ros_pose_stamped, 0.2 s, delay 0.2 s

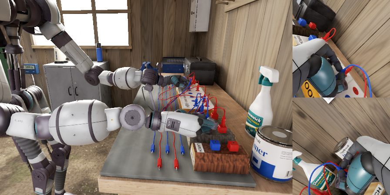R 901 -334 108, 77 60 -21, 61 -79 1, 0, tips 27 46 135, 27 71 136, 9 56 79. L 909 135 90, 83 -44 -33, -47 -88 0, 0, tips 27 -46 134, 27 -70 135, 9 -56 78. Base. Camera 741 -882 377, -9 94 -33, 100 9 0
right_pose: {position: {x: 0.9006, y: -0.3341, z: 0.1082}, orientation: {x: -0.734, y: -0.255, z: -0.597, w: 0.200}}
right_gripper: {position: 0.0000}
right_thumb: {thumb_x: 0.0268, thumb_y: 0.0460, thumb_z: 0.1346}
right_index: {index_x: 0.0271, index_y: 0.0709, index_z: 0.1363}
right_middle: {middle_x: 0.0088, middle_y: 0.0563, middle_z: 0.0785}
left_pose: {position: {x: 0.9085, y: 0.1352, z: 0.0897}, orientation: {x: 0.792, y: -0.198, z: 0.561, w: 0.140}}
left_gripper: {position: 0.0000}
left_thumb: {thumb_x: 0.0271, thumb_y: -0.0457, thumb_z: 0.1344}
left_index: {index_x: 0.0273, index_y: -0.0705, index_z: 0.1354}
left_middle: {middle_x: 0.0087, middle_y: -0.0556, middle_z: 0.0779}
base: {forward: 0.0000, left: 0.0000, turn_left: 0.000}

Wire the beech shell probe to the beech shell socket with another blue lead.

right_pose: {position: {x: 0.9001, y: -0.3362, z: 0.0923}, orientation: {x: -0.738, y: -0.253, z: -0.592, w: 0.200}}
right_thumb: {thumb_x: 0.0275, thumb_y: 0.0691, thumb_z: 0.1195}
right_index: {index_x: 0.0311, index_y: 0.0500, index_z: 0.1214}
right_middle: {middle_x: 0.0088, middle_y: 0.0563, middle_z: 0.0784}
left_pose: {position: {x: 0.9066, y: 0.1327, z: 0.0854}, orientation: {x: 0.794, y: -0.198, z: 0.558, w: 0.139}}
left_gripper: {position: 0.0003}
left_thumb: {thumb_x: 0.0271, thumb_y: -0.0667, thumb_z: 0.1214}
left_index: {index_x: 0.0323, index_y: -0.0485, index_z: 0.1194}
left_middle: {middle_x: 0.0086, middle_y: -0.0556, middle_z: 0.0781}
base: {forward: 0.0001, left: 0.0000, turn_left: 0.000}
